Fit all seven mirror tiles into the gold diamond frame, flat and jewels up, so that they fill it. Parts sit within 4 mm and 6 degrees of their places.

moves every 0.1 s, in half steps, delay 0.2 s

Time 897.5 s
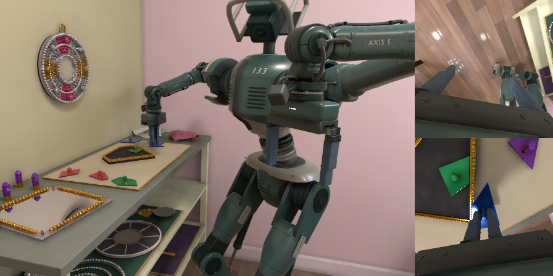C513 R442586587502600500565499576013e495509635 L546546386499600501442499582110e619487404

R466522469500536500500
R479520479500522500500
R489512490500510502500
R496506497
hold
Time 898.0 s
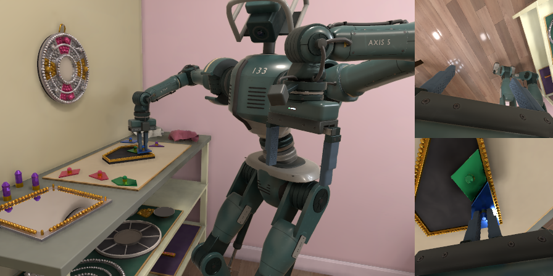C513 R434592579501600500583499555013e482512630 L546546386499600501442499582110e619487404

hold
hold
R500506502498500498500
R500512502
R500514500
R502514500
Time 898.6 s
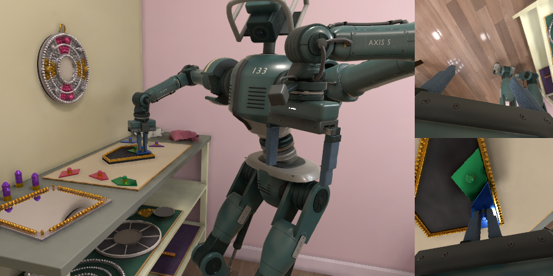C513 R434593579502600499584499555013e482512630 L546546386499600501442499582110e619487404

R502512500
R500508500
R500504500
hold
hold
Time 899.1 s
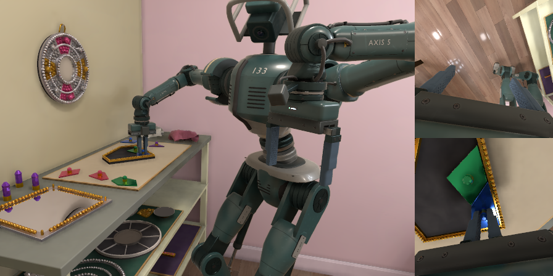C513 R434596579502600499584499555013e481512630 L546546386499600501442499582110e619487404

R500500500500502500511
hold
R500496500500500500500
R500492502
R497474508e511506506
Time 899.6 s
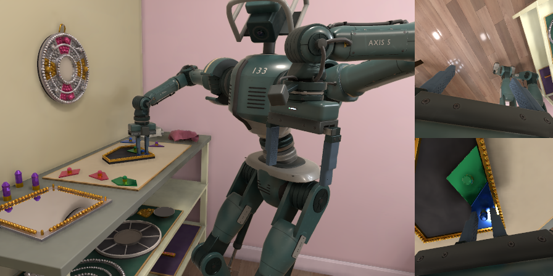C513 R434596579501600499584499554024e481512630 L546546386499600501442499582110e619487404

R491456519500498500513
R479454545502496500500
R469466572504494503500
R460482589504492503500
R457494597502492500500
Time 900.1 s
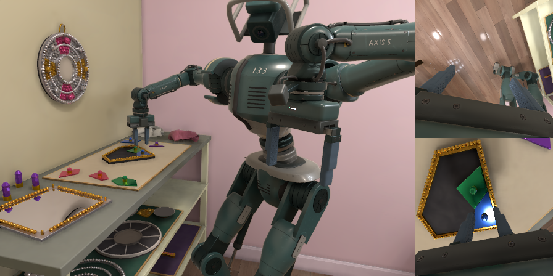C513 R430586588500600501582499557037e487512632 L546546386499600501442499582110e619487404

R452498600504492503500e508502503
R454500600504492503500e498508500
R454504600504492503500e490504497
R455508598504492503500e481502493
R455512598504492503500e475510492
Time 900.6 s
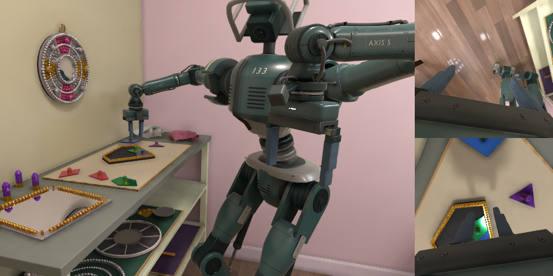C513 R416586616498600503578500563037e488512633 L546546386499600501442499582110e619487404

R455514596503492505500
R459514585503492505500
R467514568504494503500
R480510541504496503500
R491504517
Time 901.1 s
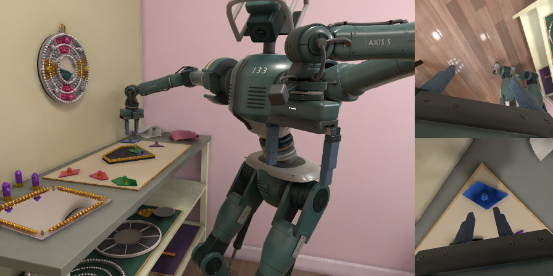C513 R405589639496600504573500568037e479514629 L546546386499600501442499582110e619487404

R497500506
hold
hold
R498510500
R498518500
R498528502
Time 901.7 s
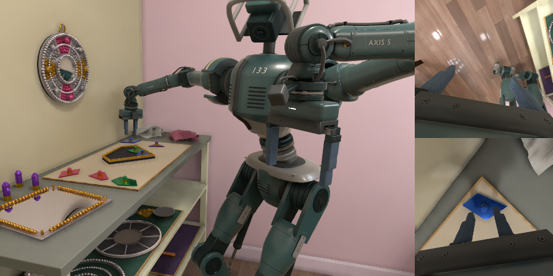C513 R403590642495600506573500569037e477514628 L546546386499600501442499582110e619487404

R498534502
R498528502
R498518502502500500471
R500510500
R500504500
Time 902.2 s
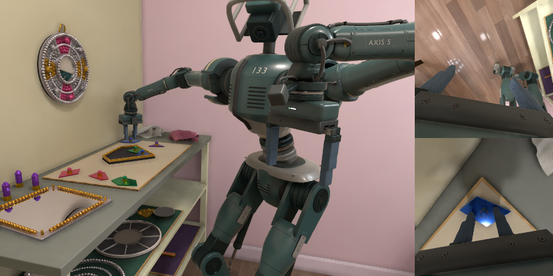C513 R403597642495600506573500569037e474515626 L546546386499600501442499582110e619487404

R500502500
hold
hold
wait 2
R500494500
R500484498500502500500
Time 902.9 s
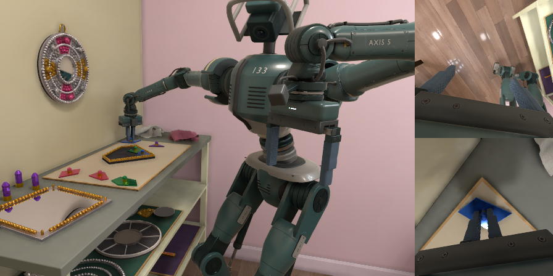C513 R403598642495600506573499569014e474515626 L546546386499600501442499582110e619487404

R502466490500508500500
R501450478500518500500
R502450460500534500500
R503460442500546500500
R504476432500554500500
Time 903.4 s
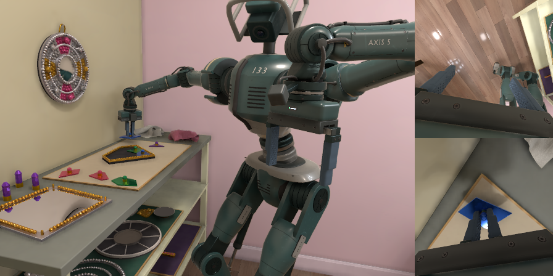C513 R403589637496600507582499557014e478514628 L546546386499600501442499582110e619487404

R505490428498558500500
R503500426498558500500
R503502428500558500500
R503500428500558500500
R505500428500558500500
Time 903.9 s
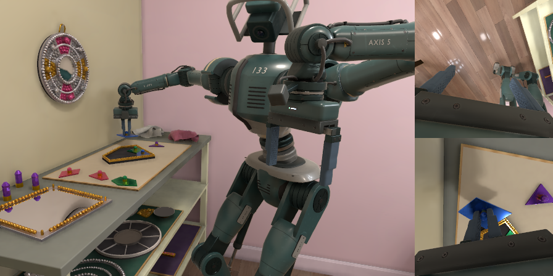C513 R405586618500600509600499507014e476513627 L546546386499600501442499582110e619487404

R505500428500558500500
R503502426498558500500
R503506426498558500500
R505510428500558498500
R503516430500556500500
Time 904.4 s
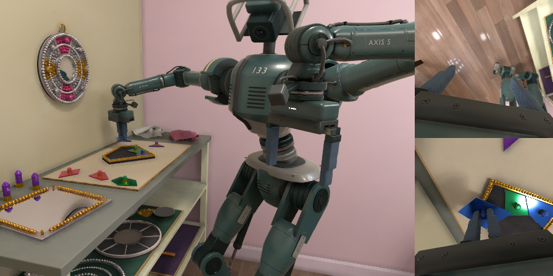C513 R406586597505600508589499454014e470514623 L546546386499600501442499582110e619487404

R502520434500552500500
R504522450500540500500
R503520470498526500500
R500512486498512500500
R499506496
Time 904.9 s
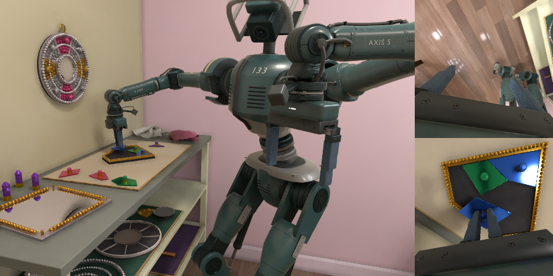C513 R408591582508600505563499422014e464516618 L546546386499600501442499582110e619487404

hold
hold
hold
R502506500
R502512500
R502514500502500500500
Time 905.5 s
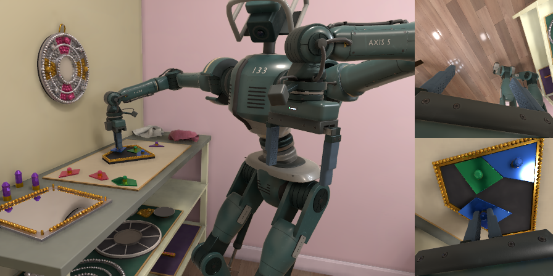C513 R408593582508600505562499421014e464517618 L546546386499600501442499582110e619487404

R500512502
R500510502
R498506502
R498504500
R500504500
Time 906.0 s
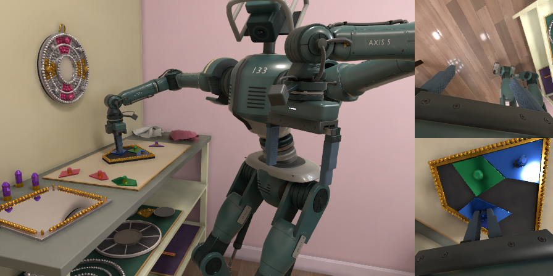C513 R407596582508599506562499421014e463517618 L546546386499600501442499582110e619487404

hold
hold
hold
R502500500500500500511
hold
R500498500
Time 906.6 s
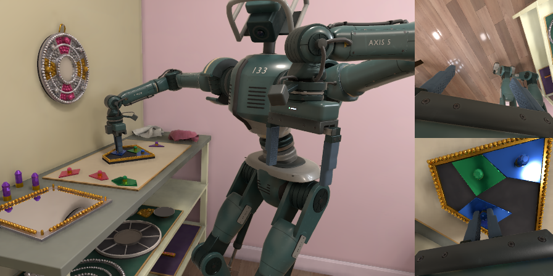C513 R408596582508600505562499421020e463517618 L546546386499600501442499582110e619487404

R500492500
R501472492
R505454481500502500513
R515454458500502502500
R524466435498500502500
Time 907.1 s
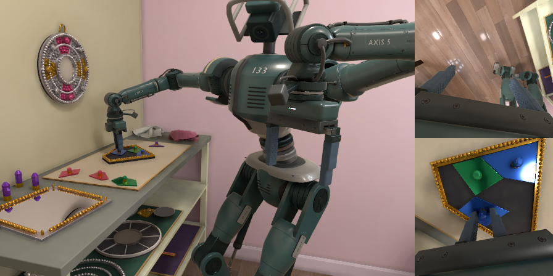C513 R408590580508600505561499421034e464516618 L546545386499600501442499582110e619487404

R527480417498500502500
R530492408
R531500404498500502500
R533502406
R533500406498500502500
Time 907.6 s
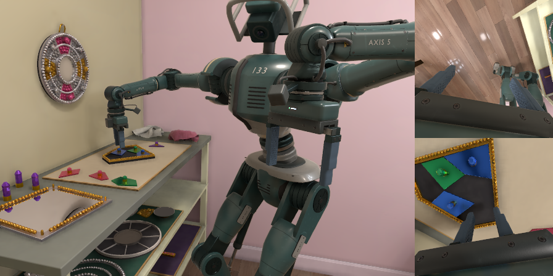C513 R416585558506600504561499421038e459518614 L546546386499600501442499582110e619487404

R533500406497500504500
R533500406e463504452
R531500406498500502500e462504446
R531504406498502502500
R533508406498502502500
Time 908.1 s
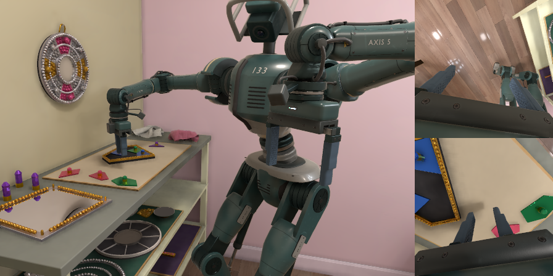C513 R426585532504600502561500421038e450520601 L546546386499600500442499582110e619487404

R533512406498500502500
R532514408497500504500
R528514419
R522514437498500502500
R514510462
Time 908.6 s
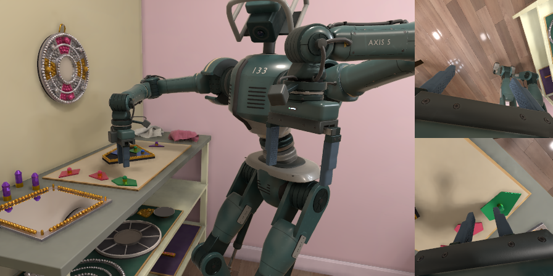C513 R435588508501600501560500420038e442525581 L546546386499600501442499582110e619487404

R505504483
hold
hold
hold
hold
R500508500
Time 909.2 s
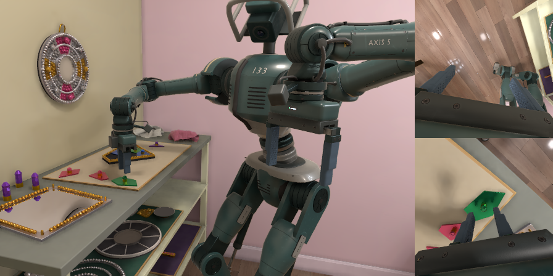C513 R437590502501600500560500420038e441526577 L546546386499600501442499582110e619487404

R500518500
R500530500
R500534500
R500528500
R500520502500500500471
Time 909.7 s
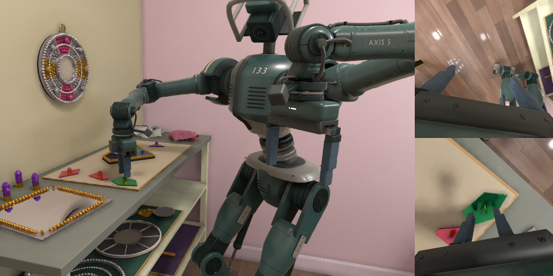C513 R437595502501600500560500420038e441529576 L546546386499600501442499582110e619487404

R500512500
hold
R500502500
hold
hold
